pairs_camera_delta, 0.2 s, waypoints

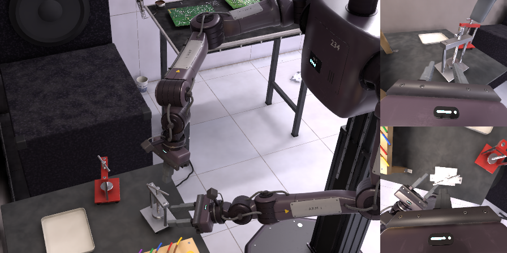R -67 150 1510, -14 82 55, -67 -49 56, 0. L -49 266 1540, -95 13 29, 14 -64 75, 46. Camera 1269, 2 -76 -65

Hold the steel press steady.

R: position x=+0 y=+3 z=+3 rotation rx=+0.0 ry=+0.0 rz=+0.0 | L: position x=-20 y=+2 z=+6 rotation rx=+0.0 ry=+0.1 rz=-0.1
